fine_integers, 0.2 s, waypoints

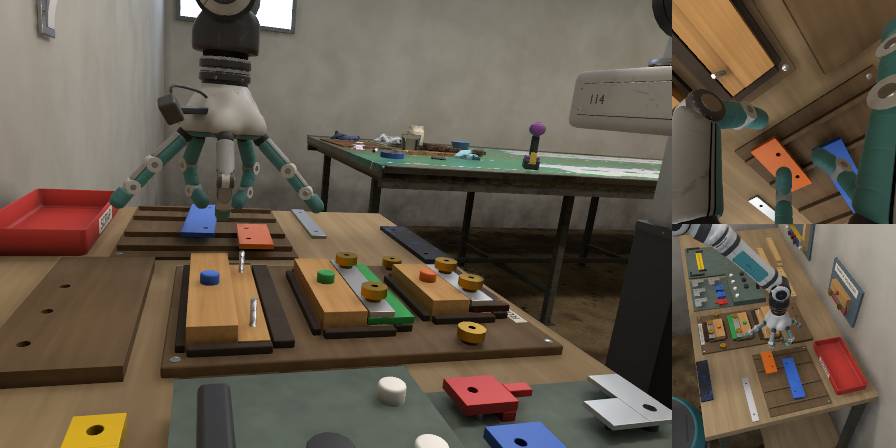R 660 -79 60, 0 1 -100, 3 -100 -1, 59, tips 0 -37 139, 113 -37 129, 22 31 139, -22 30 139, -113 -37 129. Base. Camera 672 542 195, -24 -94 -23, -97 23 8
65995,-7868,6025,-31336,-525,-27,5917,0,-3736,13905,11269,-3674,12912,2187,3062,13918,-2245,3037,13888,-11280,-3708,12896,0,0,0

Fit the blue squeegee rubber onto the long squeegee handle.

66548,-12310,5917,-30796,6278,29,5870,0,-3719,13959,11209,-3666,12927,2187,3047,13925,-2244,3022,13895,-11357,-3632,12840,-11,5,2
